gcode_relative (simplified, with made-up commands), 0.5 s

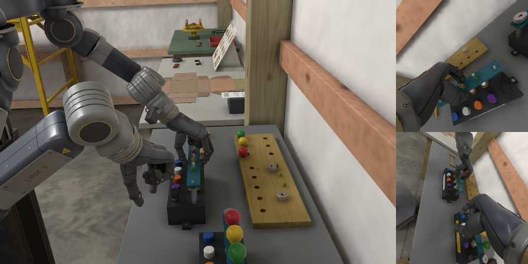R 365 -295 212, 0 0 -100, 46 89 0, 15, tips 15 25 124, 16 68 126, 6 43 74, -10 40 66, -22 39 60. L 445 -22 119, 0 0 -100, -100 -1 0, 27, tips 15 -26 124, 24 -68 125, 7 -68 125, -10 -42 56, -22 -42 51. Base. Camera 482 -848 598, -2 90 -43, 100 1 -4

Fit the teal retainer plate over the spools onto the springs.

T1 G91 G1 X0.0 Y0.0 Z0.0 A0.0 B0.0 C0.0 S15.2
T2 G91 G1 X0.2 Y-0.1 Z-7.7 A0.0 B0.0 C0.0 S13.4
T2 M100 (thumb) -1.7 25.3 8.0
T2 M100 (index) 1.5 -11.0 3.2
T2 M100 (middle) 0.7 -12.0 5.0
